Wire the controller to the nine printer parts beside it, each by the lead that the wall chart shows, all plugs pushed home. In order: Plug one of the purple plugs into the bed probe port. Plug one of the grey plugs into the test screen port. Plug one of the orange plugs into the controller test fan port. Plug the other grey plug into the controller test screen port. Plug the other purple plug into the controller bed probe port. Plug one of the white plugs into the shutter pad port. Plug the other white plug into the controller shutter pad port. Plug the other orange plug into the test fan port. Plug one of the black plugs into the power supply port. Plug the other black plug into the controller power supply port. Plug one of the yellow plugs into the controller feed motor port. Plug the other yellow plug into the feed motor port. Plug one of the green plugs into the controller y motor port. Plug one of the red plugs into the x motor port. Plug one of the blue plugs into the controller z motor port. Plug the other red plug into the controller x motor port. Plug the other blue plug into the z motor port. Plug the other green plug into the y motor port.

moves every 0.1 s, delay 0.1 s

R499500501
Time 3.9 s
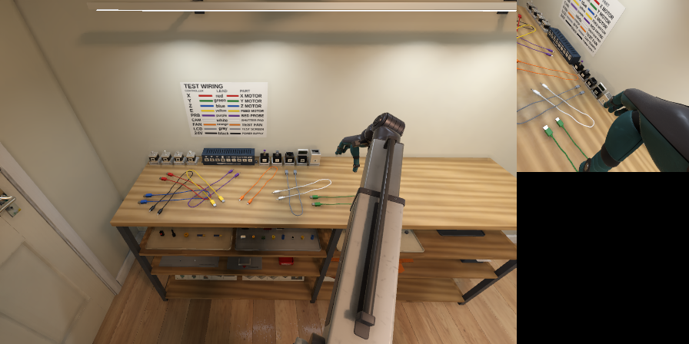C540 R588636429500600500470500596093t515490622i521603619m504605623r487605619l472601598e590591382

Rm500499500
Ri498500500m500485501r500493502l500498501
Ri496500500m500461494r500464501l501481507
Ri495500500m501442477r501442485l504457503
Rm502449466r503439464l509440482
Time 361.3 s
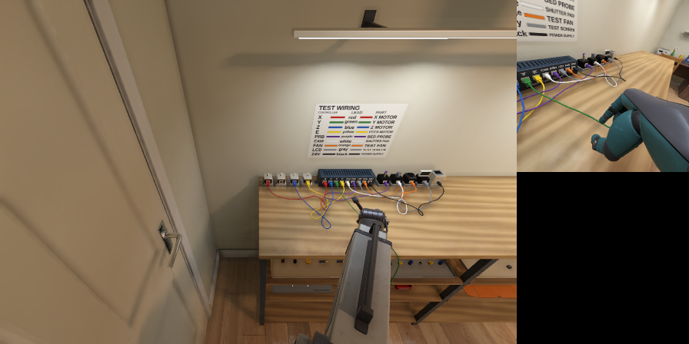C539 R612693404484590540593500537008t515529622i515567623m506536586r491531579l482532570e584644350

R537501465498494499500
R537502465498494499500
R535503467497494498500
R532504470497495498500
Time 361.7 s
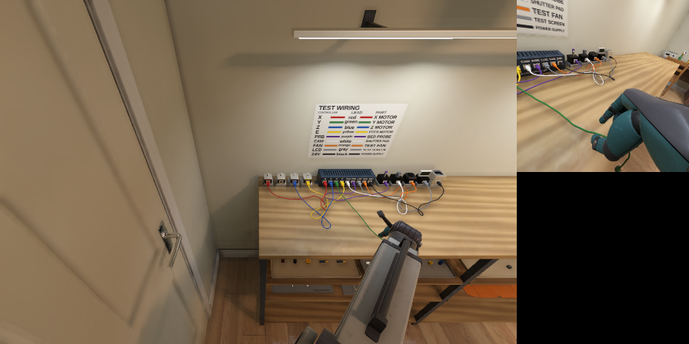C539 R628694388481591536589500545008t515529622i515567623m506536586r491531579l482532570e598643337

R525507476498496499500
R517510484499497499500
R509509492
R503504497
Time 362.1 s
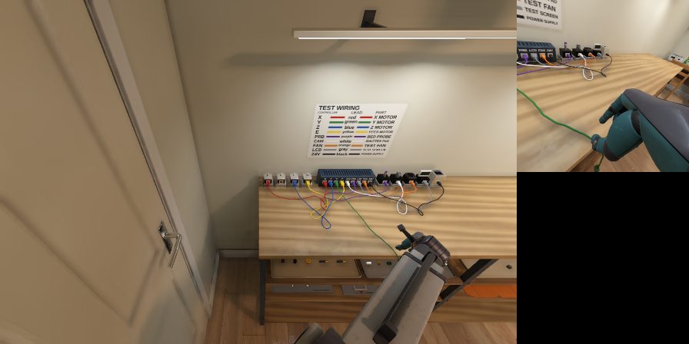C539 R640697377481592533586500551008t515529622i515567623m506536586r491531579l482532570e609646329

R500501500499500500500
hold
hold
hold
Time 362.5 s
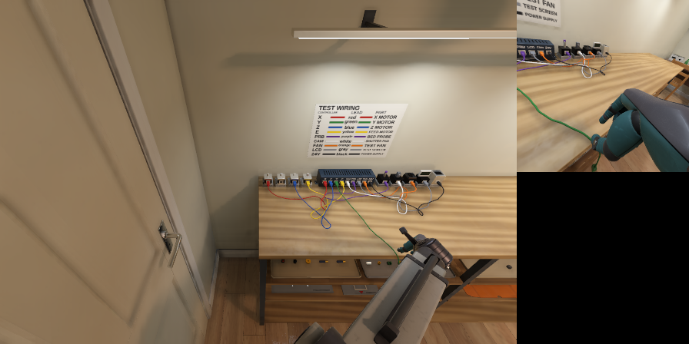C539 R640698377480593532586500551008t515529622i515567623m506536586r491531579l482532570e610646328

R496509505i500499500
R493517509t500504499i500497499r500500499
R493518509t500501500i500501500
R494515507t500501500i500499500
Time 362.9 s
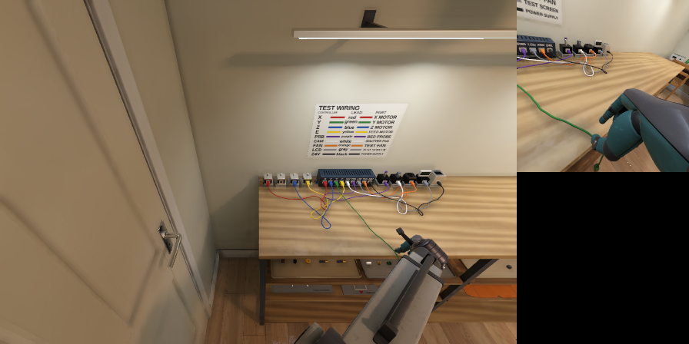C539 R639703379480593532586500551006t515530621i515565622m506536586r491532578l482532570e608651331

R495513506t501506498i501494499m500499498r500499497l501500499
R496511505t500499500i500502500m500500501r500500499l500500501
R498507503t500502501i500501500m500500501
R499503501i499502501r500500501
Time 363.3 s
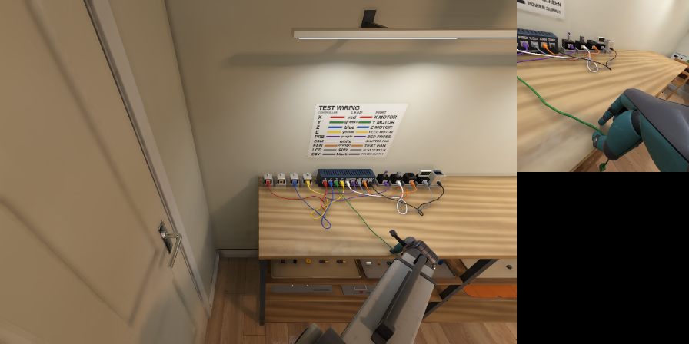C539 R637708381481593532586500551001t516533620i516563622m506536586r491531577l482532570e608654332

Rt500503501i499500500
Rt500504500i500499500
Rt500505500i501497500
Ri501496499
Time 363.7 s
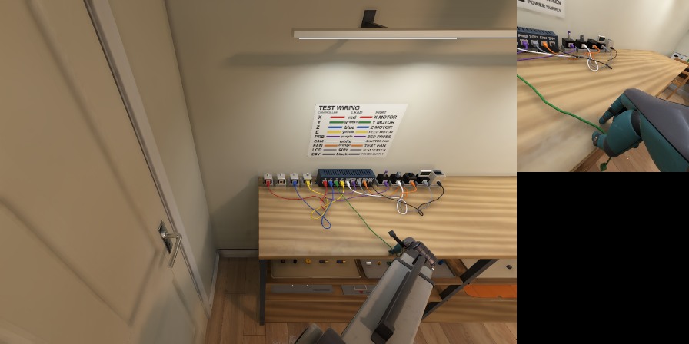C539 R637708381481593532586500551001t515535622i515565623m506536587r491531579l481532571e608655332

Rt500504500i501496499r500500499
Rt500504500i500498500
Rt499504500i499503501
Rt499504500
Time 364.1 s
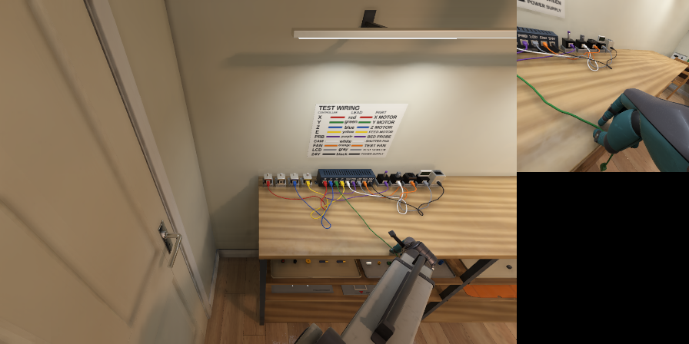C539 R637708381481593532586500551000t516539622i516561622m506536587r491531578l481532571e608655332

Rt500505500i500499500
Rt500506499i501496499
Rt500507499i501495499
Rt499507499m500499499
R500499501i499504501
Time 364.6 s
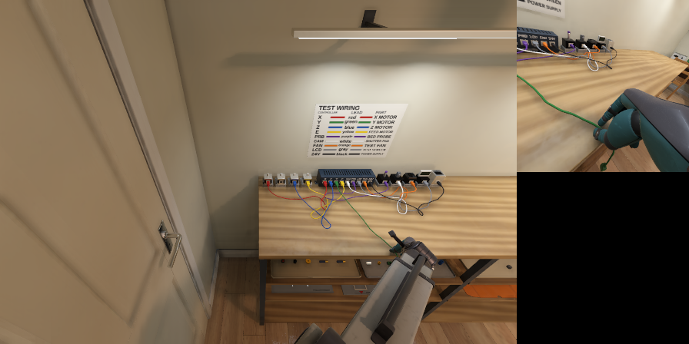C539 R637708381481593532586500551000t516541623i516560622m506537588r491532578l481532571e608655332

R500497501t499507498
R499494501t499507498i499503501
R499492501i500497500
R499492501i501496499
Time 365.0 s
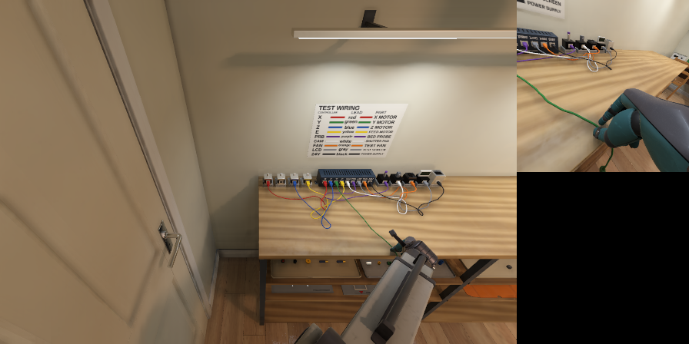C539 R637707381481593532586500551000t516542624i516563622m506538588r491532578l481532571e608654332

R499492500i501495499
R499493500
R500495501i499504501
Rt499502498
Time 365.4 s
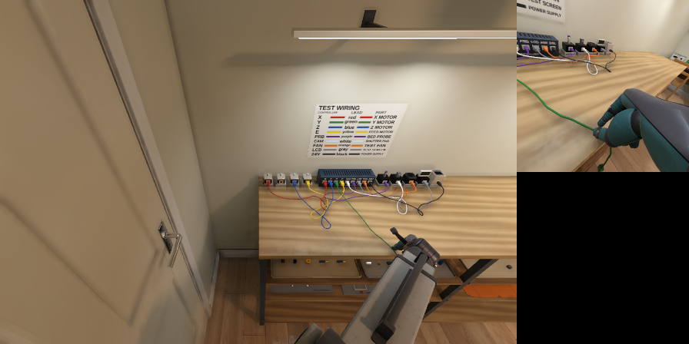C539 R637704381481593532586500551000t516542624i517558621m506538588r491532578l481532571e607651332

Ri500501500
Ri501496499
Ri500497500
Ri499504501
